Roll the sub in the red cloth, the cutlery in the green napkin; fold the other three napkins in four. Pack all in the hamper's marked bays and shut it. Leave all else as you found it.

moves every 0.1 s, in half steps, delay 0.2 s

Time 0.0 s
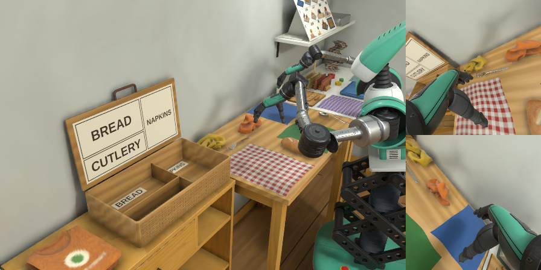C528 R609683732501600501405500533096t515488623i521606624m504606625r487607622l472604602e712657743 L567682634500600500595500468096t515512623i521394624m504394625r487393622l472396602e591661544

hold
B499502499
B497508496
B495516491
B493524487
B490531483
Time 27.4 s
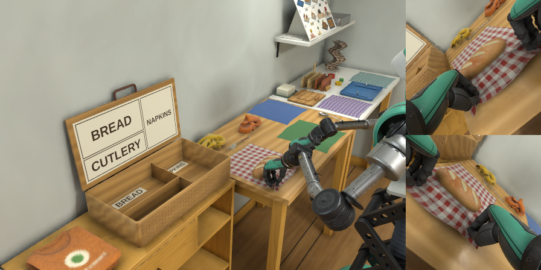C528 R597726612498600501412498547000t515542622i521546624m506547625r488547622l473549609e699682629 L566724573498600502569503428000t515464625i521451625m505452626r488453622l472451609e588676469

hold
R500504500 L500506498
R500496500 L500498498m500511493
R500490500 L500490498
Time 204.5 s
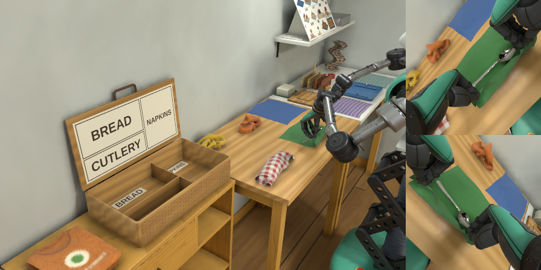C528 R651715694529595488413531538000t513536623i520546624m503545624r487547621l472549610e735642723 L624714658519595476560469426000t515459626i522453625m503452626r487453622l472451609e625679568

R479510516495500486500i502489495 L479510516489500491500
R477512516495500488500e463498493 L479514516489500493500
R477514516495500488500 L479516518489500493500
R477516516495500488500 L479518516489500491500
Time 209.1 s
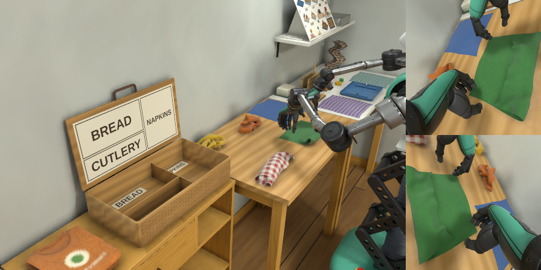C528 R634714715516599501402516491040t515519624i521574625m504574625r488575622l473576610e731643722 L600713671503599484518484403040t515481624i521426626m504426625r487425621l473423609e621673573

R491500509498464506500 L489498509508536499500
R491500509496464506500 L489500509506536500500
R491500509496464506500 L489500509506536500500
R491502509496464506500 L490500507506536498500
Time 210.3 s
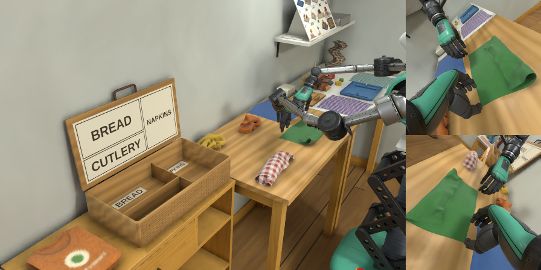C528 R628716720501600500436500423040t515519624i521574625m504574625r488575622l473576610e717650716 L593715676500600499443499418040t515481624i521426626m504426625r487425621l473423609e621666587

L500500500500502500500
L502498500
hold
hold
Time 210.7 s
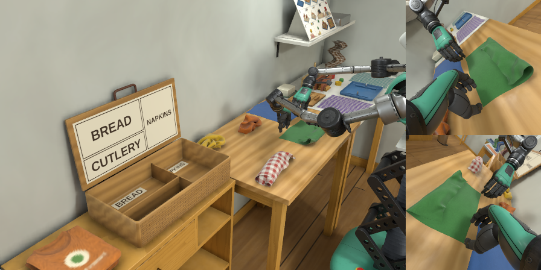C528 R628716720500600500438500422040t515519624i521574625m504574625r488575622l473576610e716651715 L593715677500600500441500419040t515481624i521426626m504426625r487425621l473423609e621665589

R508518501 L504518496
R514534501498500502500 L509534491
R516538501 L509538491502500500500
R512528499 L506528496
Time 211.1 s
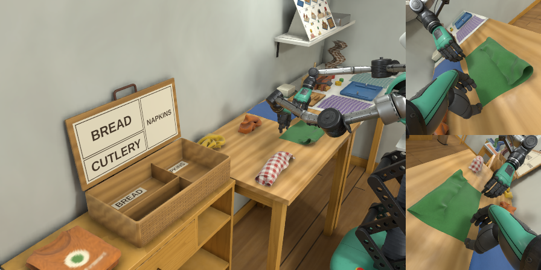C528 R630720720500600500438500422040t515519624i521574625m504574625r488575622l473576610e717652715 L594719676500600500441500419040t515481624i521426626m504426625r487425621l473423609e622667588

R506520500 L504522498502500498500
R502516500 L502516498
R500512500 L500512500
R500510500 L500510500
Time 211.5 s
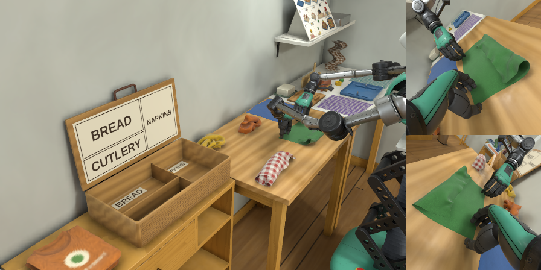C528 R631725720500600499438499422040t515519624i521574625m504574625r488575622l473576610e718655714 L595724675501600501441501419040t515481624i521426626m504426625r487425621l473423609e623669588

R500508500 L500506500
L500506500
R500504500
hold
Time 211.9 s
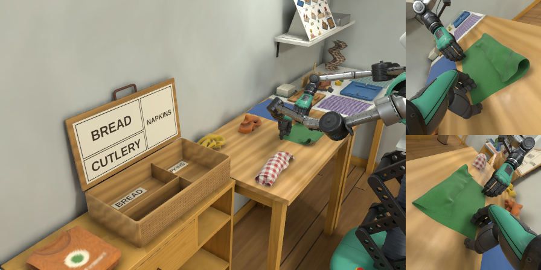C528 R631726720499600500438499422040t515519624i521574625m504574625r488575622l473576610e717655714 L595724675501600501441501419040t515481624i521426626m504426625r487425621l473423609e623669588

R500504500
Li499499500
Rt500503500i500498500m500497500r500497500l500499500 L500506498t500497501i500504500m500503500r500503500l500503500
R500504500498500500500t500505500i500496500m500495500r500495500l500497500 Lt500495500i500506500m500505500r500505500l500505500
Ri500496500m500495500r500495500 Li500506500m500505500r500505500l500505500
Ri500496500m500495500r500495500l500496500 Lt500494500i500506500m500505500r500505500l500505500
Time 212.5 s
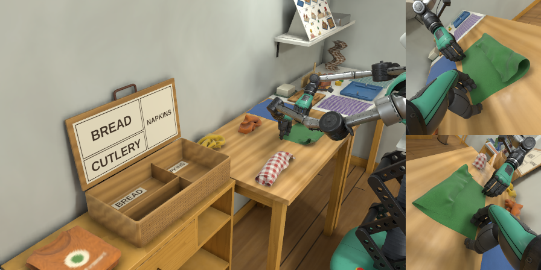C528 R631726720500600500438499422037t515520624i521572625m504572625r488572622l473575610e717655714 L595724675500600501441501419036t515481625i521430626m504429625r487428621l473426609e623669588

Rt500505500i500496500m500495500r500495500l500496500 Li500506500m500505500r500505500l500505500
Ri500496500m500495500r500495500l500496500 Lt500495500i500507500m500505500r500505500l500505500
Rt500505500i500496500m500495500r500495500l500495500 Lt500493500i500507500m500505500r500505500l500505500
Rt500506500i500496500m500495500r500495500l500495500 Li500507500m500505500r500505500l500505500
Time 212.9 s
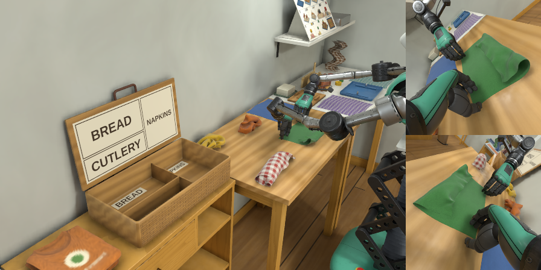C528 R631725720500600499438499422030t515521625i521567625m504565625r488566622l472570610e717655714 L595724675500600501441501419027t515478625i521436626m504435625r487434622l472432609e623669588

Rt500507500i500496500m500495500r500495500l500494500 Lt500492499i500508499m500505500r500505500l500505500
Rt500507500i500496501m500495500r500495500l500494500 Lt500492499i500508499m500505500r500505500l500505500
Rt500508499i500496500m500495500r500495500l500494500 Lt500492499i500507499m500505500r500505500l500505500
Rt500509499i500494500m500495500r500495500l500494500 Li500505500m500505500r500505500l500505500
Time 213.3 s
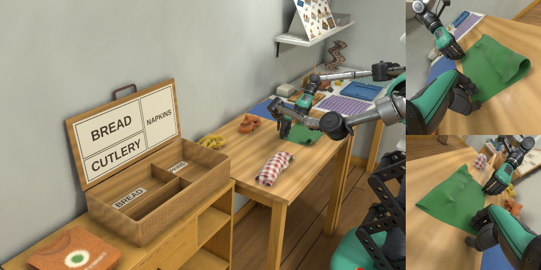C528 R631725720500600499438499422020t515525625i521562626m504558626r488559622l472562610e717655714 L595724675500600501441501419013t515472625i521447626m504442626r487442622l472440609e623669588

Rt501508500i500494500m500495500r500495500l500494500 Lt500493500i500505500m500505500r500505500l500505500
Rt501507500i500494500m500494500r500495500l500494499 Lt500493500i500505499m500506500r500505500l500505500
Rt501508500i500493500m500494500r500495500l500494499 Lt500492499m500506499r500505500l500505500
Rt501509499i500493499m500494499r500495500l501494500 Lt500490499m500506500r500505500l500505500
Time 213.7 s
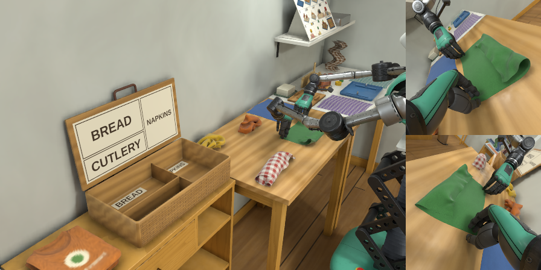C528 R631725720500600499438499422008t514530625i521555626m504552626r488553622l472555609e717655714 L595724675500600501441501419004t515469626i521452625m504447626r487447622l472445609e623669588

Rt500509499i500493498r500495500 Lt500490499m500504500r500504500l501504500
Rt500509499m500498500 Lt500490499
Rt500508499 Li500499500m500502499
Rt500510499 Lt501484495i499505498m500505497
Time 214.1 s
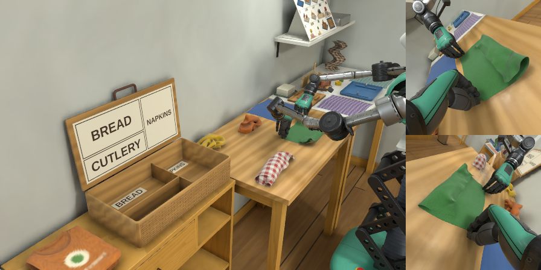C528 R631725720499600499438499422000t515536626i521546624m504547625r488547622l473549609e717655714 L595724675500600501441501419000t515466626i522452625m504451627r487452622l473451609e623669588

Rt500507499i500504501m500504500r500504500l500504500 Lt502477491i498510496m501507496
Rt500506498 Lt503472489i498513495m501508496
hold
hold
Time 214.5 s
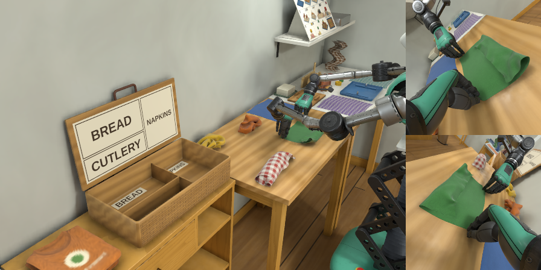C528 R631725720500600499438499422000t514538626i521548625m504549625r488550622l473552609e717655714 L595724675500600501441501419000t515464626i520451625m504452626r487453622l473451609e623669588

Rt501511497i500499500m500499499
Rt501513496i500498499m500498499
Rt502514496i500497499m500498499
Rt502514495i499494498m500497499
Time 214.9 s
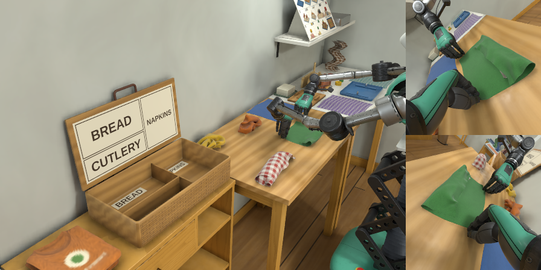C528 R631725720499600499438499422000t514541625i521550625m504550625r488551622l473553609e717655714 L595724675500600501441501419000t515463626i520451625m504453625r487453622l473451609e623669588

Rt503523490i498485494m501491497r500496500l500496500
hold
hold
hold
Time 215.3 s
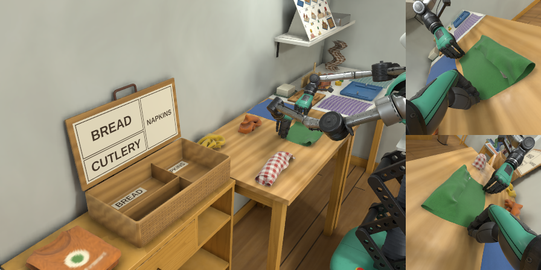C528 R631726720499600499438499422000t514543624i521549625m505548626r488547622l473550610e717655714 L595724675500600501441501419000t515463626i520451625m504453625r487453622l473451609e623669588

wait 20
R502496500 L500500498
R504490500 L502492496
R506482502 L502486494e491498483
R508480499 L504480494
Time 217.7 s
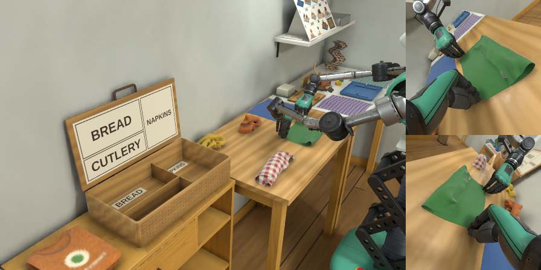C528 R631724720500600499438499422000t514543624i521549625m505548626r488547622l473549609e718655714 L595723675501600501441501419000t515463626i520451625m504453625r487453622l473451609e623669587

R508478497 L501478492
R506478500t501503499i500499499m499502499r500504500l500504500e509484509 L504478494
R506480502 L502482494
R506484500t501507498i500497499m499500499 L502484494
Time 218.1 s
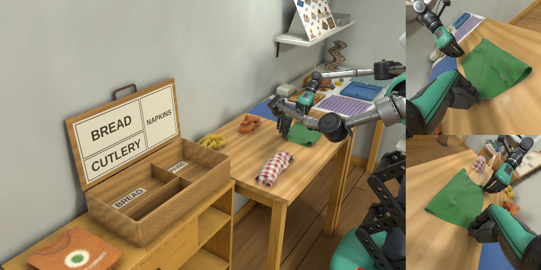C528 R633720720499600499438499422000t514542625i521551626m505549625r488549622l473551609e721653716 L596719673500600501441501419000t515463626i520451625m504453625r487453622l473451609e621668584

R504490500t502512496i499493498m500497499 L502488496
Rt501504499i499496499m500499500
Rt501501500i499497499
R500500500t501501499i500499499m500500499
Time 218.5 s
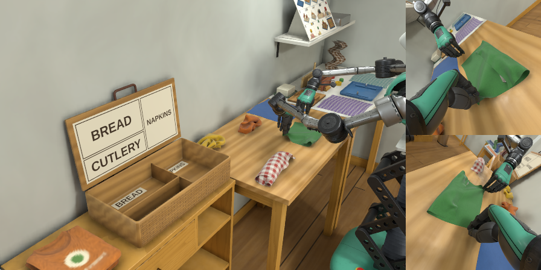C528 R633718720499600499438499422000t514542625i521551626m504550625r488551622l473553609e722652717 L596717673501600501441501419000t515463626i520451625m504453625r487453622l473451609e620668583

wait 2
Rt501504498i500499499
hold
Rt501505498m500499500
Rt501505499i501503501r500501500
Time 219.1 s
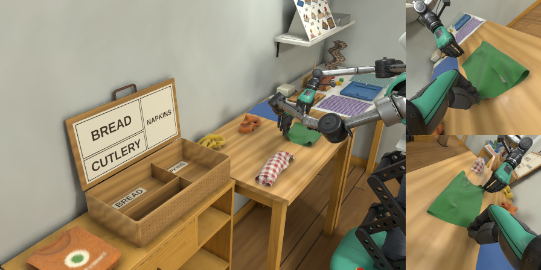C528 R633718720499600499438499422000t513540624i521549625m504550624r488551622l473553609e722652717 L596717673501600501441501419000t515463626i520451625m504453625r487453622l473451609e620668583

R494500494500496500500t501497501i501508502m500507502r499508501l498507501
R485500489502494500500t501482501i502520502m500518502r499521501l498516502
R481498485502492500500t501474500i502529501m500527501r500523500l500525500
R483500487500494500500t500477499i499523499m500519499l501521499
R483500487500492500500t500487499i498514498m500513499r501510499l502512498
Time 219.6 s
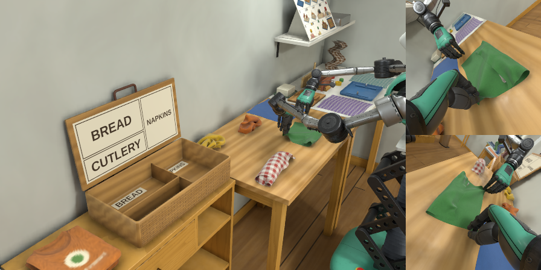C528 R631718719500600500440499420016t514530625i523561628m504562626r487565623l471565611e719652716 L596717673501600501441501419000t515463626i520451625m504453625r487453622l473451609e620668583

R485502489502492500500r500507499l501505499
R485502489502492500500
R487502491500494500500t501500501i500500499
R489502493500494498500i500499500
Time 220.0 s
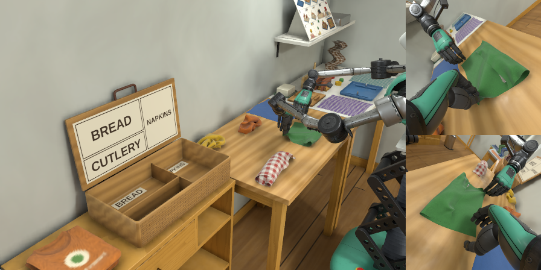C528 R628719716500600500446500416053t514512624i521581626m504580626r487581622l472582609e714652714 L596717673501600501441501419000t515463626i520451625m504453625r487453622l473451609e620668583

R489502491502492498500t500501500
R491504493502492500500
R493504492500492500500
R494504494500492500500
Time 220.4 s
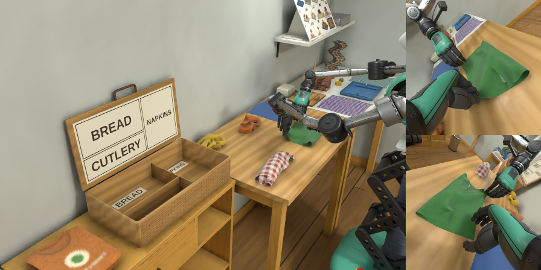C528 R626719715501600500449500414052t515513625i521580626m504580626r487581621l472582609e710652711 L596717673501600501441501419000t515463626i520451625m504453625r487453622l473451609e620668583

R494504494502494500500
R498506498502496500500
R498508496
R498510496
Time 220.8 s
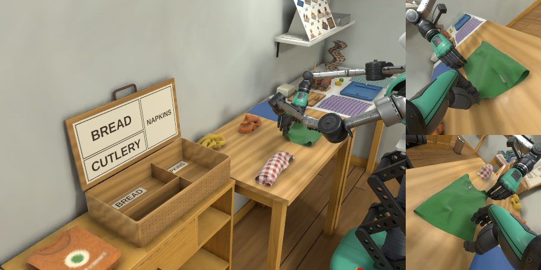C528 R624721714501600501454501411052t515513624i521580626m504580626r487581621l472582609e707653709 L596717673501600501441501419000t515463626i520451625m504453625r487453622l473451609e620668583

R500512498
R500514498
R500516498
R498518498
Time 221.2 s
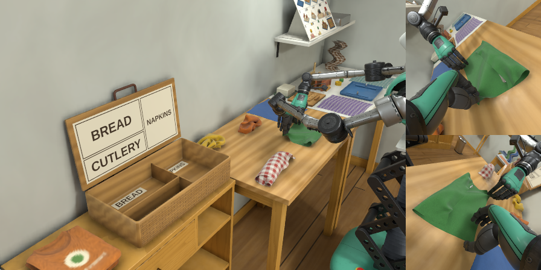C528 R624723713501600501454501411052t515513624i521580626m504580626r487581621l472582609e706654708 L596717673501600501441501419000t515463626i520451625m504453625r487453622l473451609e620668583

R500518498
R500510498
Ri500501500
hold
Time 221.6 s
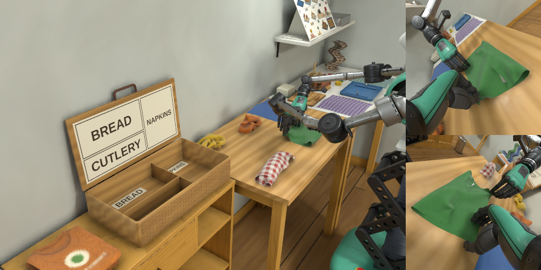C528 R624726713500600500454500411051t515513624i521579625m504579625r487581621l472582609e705655707 L596717673501600501441501419000t515463626i520451625m504453625r487453622l473451609e620668583

Ri500502500
Rt500503500i500498500m500498500r500497500l500498500
R502508502t500505500i500495500m500495500r500495500l500496500
R502508504r500495500l500496500
Rt500505500i500495500m500495500r500495500l500496500
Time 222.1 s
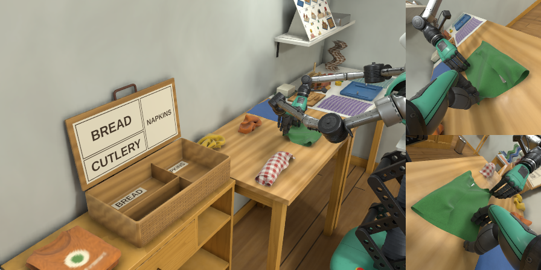C528 R624726713500600500454500411047t515515624i521578625m504576625r487578621l472579609e705655707 L596717673501600501441501419000t515463626i520451625m504453625r487453622l473451609e620668583

R502508506i500495500m500495500r500495500l500496500
R504508506t500505500i500495500m500495500r500495500l500496500
R504508506t500505500i500495500m500495500r500495500l500496500
Rt500505500i500495500m500495500r500495500l500496500
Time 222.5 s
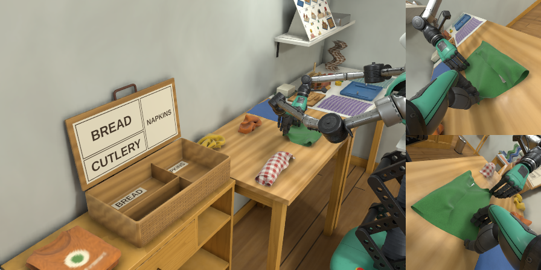C528 R624726713500600500454500411040t515518625i521575625m504572625r487572621l472575609e705655707 L596717673501600501441501419000t515462625i520450625m504453625r487453622l473451609e620668583

R504508506t500505500i500495500m500495500r500495500l500495500
Rt500506500i500495500m500495500r500495500l500495500
R504508506t500506500i500495500m500494500r500495500l500495500
R504508506t500507500i500494500m500494500r500495500l500494500
